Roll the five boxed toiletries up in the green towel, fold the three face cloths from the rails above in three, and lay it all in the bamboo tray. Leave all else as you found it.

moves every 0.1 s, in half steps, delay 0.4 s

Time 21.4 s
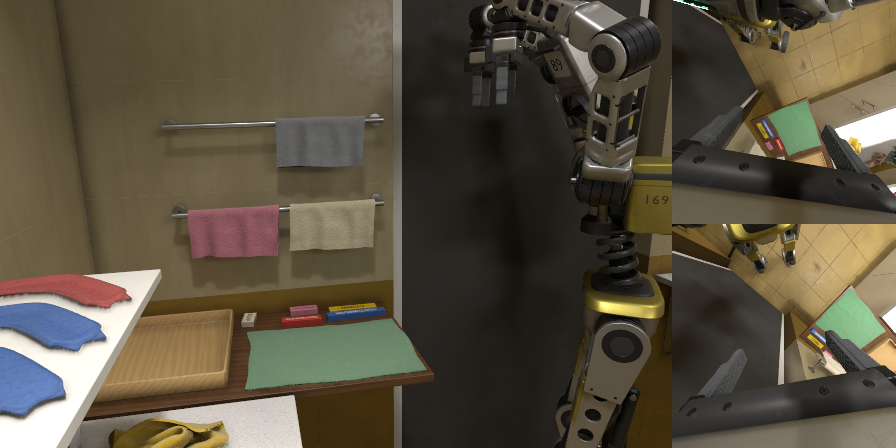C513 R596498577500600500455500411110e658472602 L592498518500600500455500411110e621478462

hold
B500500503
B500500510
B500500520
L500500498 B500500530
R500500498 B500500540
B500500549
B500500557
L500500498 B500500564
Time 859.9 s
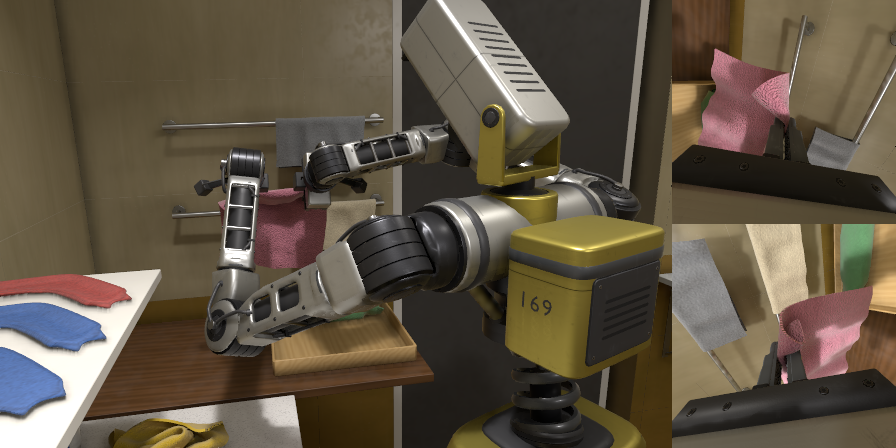C513 R481545517473540588504592460009e562516496 L447545514480541589496409541004e458582425

hold
hold
hold
hold
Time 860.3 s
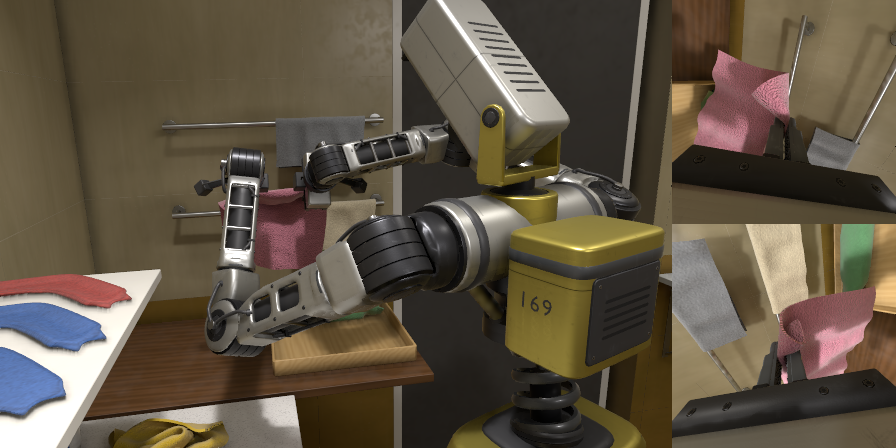C513 R481545517473540588504592460009e562516496 L447545514480541589496409541004e458582425

hold
hold
hold
hold
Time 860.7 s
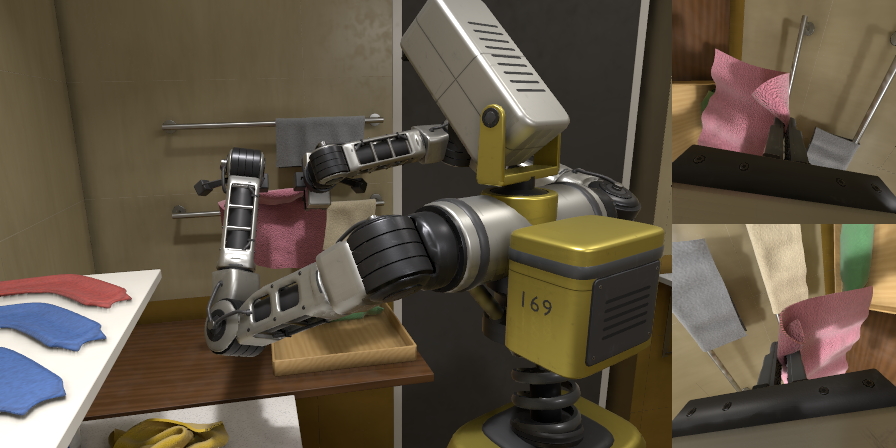C513 R481545517473540588504592460009e562516496 L447544514480541589496409541004e458582425

hold
hold
hold
hold
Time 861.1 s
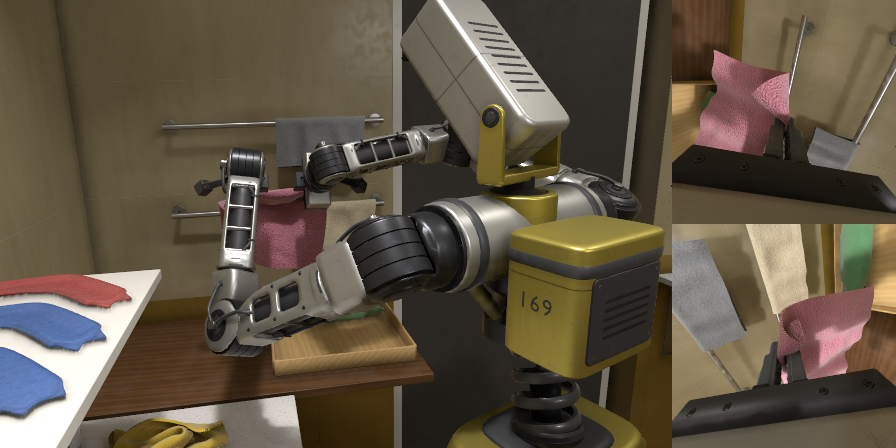C513 R481545517473540588504592460009e562516496 L447544514480541589496409541004e458582425

hold
hold
R502502501 L502502501
R506508502 L507508501
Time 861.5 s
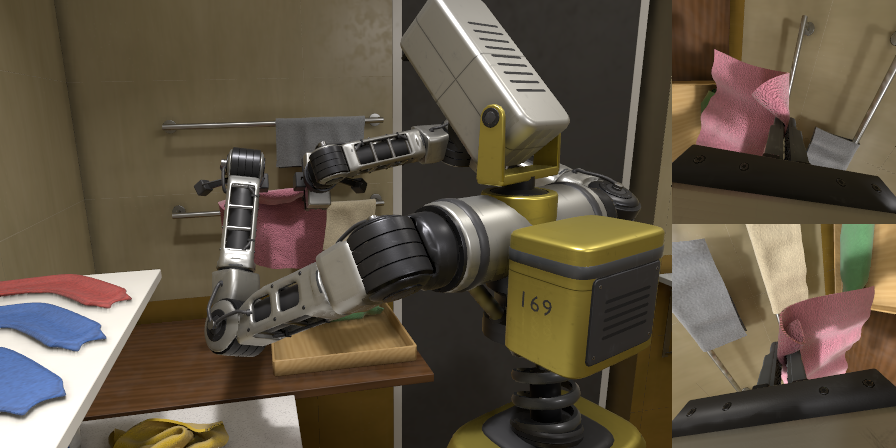C513 R481545517473540588504592460009e562516496 L447544514480541589496409541004e458582425

R513516503497500500500 L513516503497500500500
R519526505496498499500 L520526503496498499500
R525534507493498499500 L525534504494498498500
R529540508493498499500 L529540505493498499500
R531542509493500499500 L531542507493498499500
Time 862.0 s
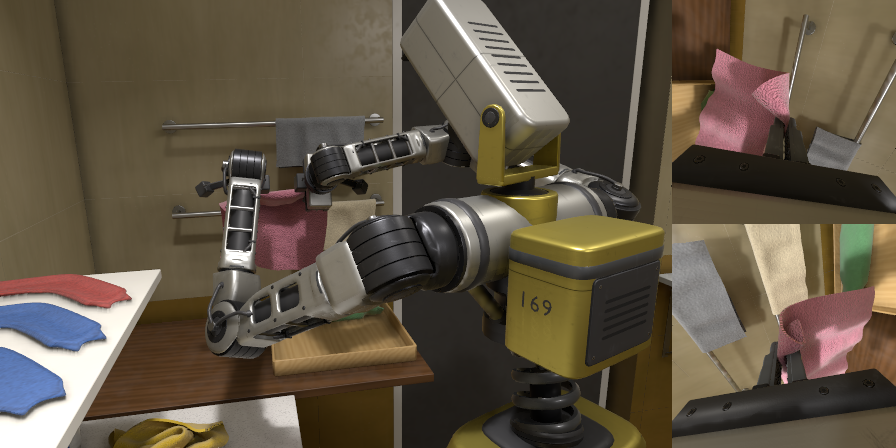C513 R482546518473540588504592460009e562517497 L448546514480541589496409541004e458583425

R532544508493500499500 L532544505493498499500
R532542508493498499500 L532544505493500499500
R532542508493498497500 L532544505491498498500
R531544509493498497500e525510520 L533544506491498498500
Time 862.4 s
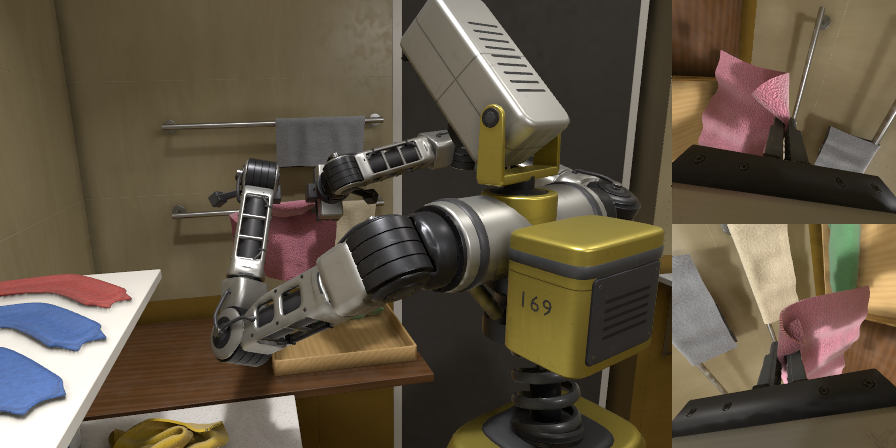C513 R487553519472544585505590456009e566519502 L454553515479545587495411545004e460586425

R531544507493498499500 L533544506493498499500
R532542508493500499500 L532542505493498499500
R532542508491500498500 L532542505493498499500
R532542508491498498500 L532544505493498499500
